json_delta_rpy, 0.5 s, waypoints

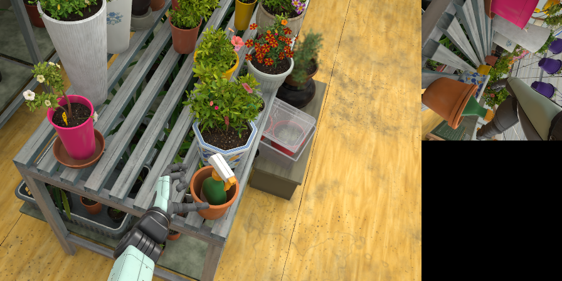R 379 -386 170, -49 -81 -30, 85 -52 1, 96, tips 15 -9 124, 24 101 125, 6 104 126, -10 41 65, -21 39 59. Camera 172 61 1053, 22 -55 -81, -88 -48 8

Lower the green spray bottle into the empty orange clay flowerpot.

{"arm": {"position": {"x": 12.8, "y": 21.4, "z": 10.9}, "rotation": {"roll": 0.0, "pitch": 0.0, "yaw": -0.1}, "thumb": {"thumb_x": 0.1, "thumb_y": -2.3, "thumb_z": -0.6}, "index": {"index_x": 0.0, "index_y": 4.3, "index_z": -1.5}, "middle": {"middle_x": -0.1, "middle_y": 1.9, "middle_z": -0.3}, "ring": {"ring_x": 0.0, "ring_y": 0.1, "ring_z": -0.3}, "little": {"little_x": 0.6, "little_y": -0.5, "little_z": 0.4}}}
